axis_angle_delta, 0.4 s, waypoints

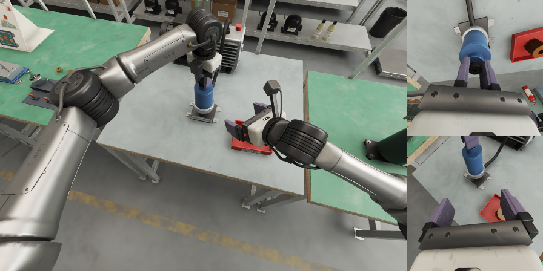R 516 -28 211, 57 63 -54, 74 -67 0, 94. L 654 125 188, 0 0 -100, -38 -93 0, 24. Camera 222 16 621, 45 12 -88, 25 -97 0

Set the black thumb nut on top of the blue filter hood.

right position: 0.0 0.0 0.0; rotation: -0.42 0.90 0.13 0.1
left position: 0.0 0.0 -0.2; rotation: 0.00 0.00 -1.00 51.1; gripper: 0.0
